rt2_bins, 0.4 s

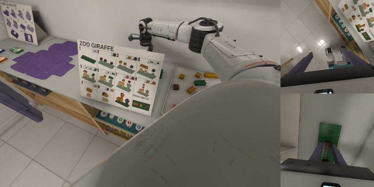R 589 -431 35, 0 0 -100, 62 -79 0, 42. L 346 138 295, 0 0 -100, 0 -100 0, 128. Base. Head -37 52. Camera 130 -46 499, 49 -37 -78, -60 -80 0

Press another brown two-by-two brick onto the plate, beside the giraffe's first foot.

0 81 118 153 135 119 140 171 128 128 128 128 128 128 0 128 128 128 128 128
